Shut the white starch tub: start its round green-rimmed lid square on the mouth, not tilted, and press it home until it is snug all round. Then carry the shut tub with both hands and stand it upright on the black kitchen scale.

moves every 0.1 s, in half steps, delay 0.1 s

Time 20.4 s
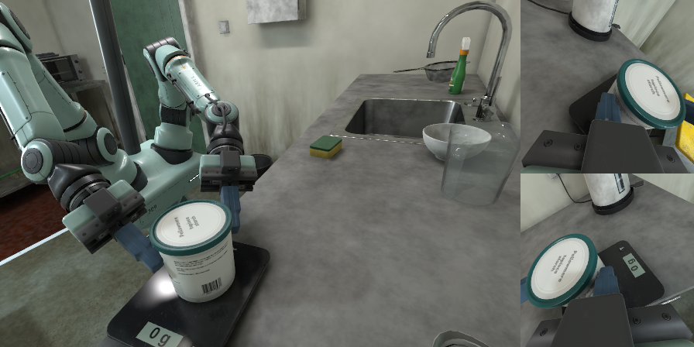C529 R458573320571552452436518425000e378497394 L482574337510548413405479478000e437519446

hold
hold
R498502501 L501502502
R492500496500498500500 L508500507
R479496493 L516498518
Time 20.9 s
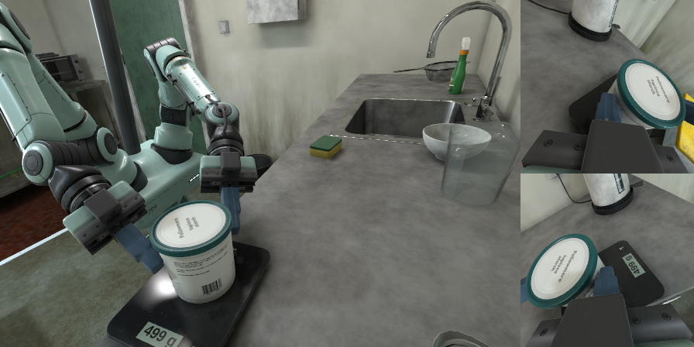C529 R458574320571551452436518425000e378497393 L482574337510547412405479478000e437520446

R469490493 L524492534
R458478505 L526484559
R452468523 L519476579
R448460538 L510472597
R449454548 L504468606e499432577
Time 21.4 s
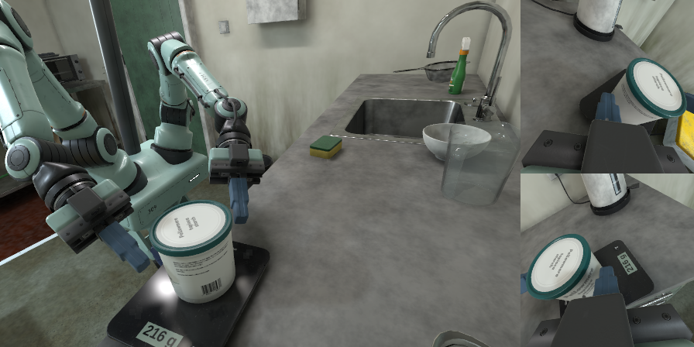C529 R452571320572551453437518424000e377495397 L486572344509547412405479479000e439515451

R447454552 L503470612e498434582
R448454553500500500540 L503470612500500500540e498438585
R445454553500500500540 L503470612500500500540e500442591
R450456549500500500540 L503470607500500500540e502448590
R463468537500500500540 L502478580500500500540
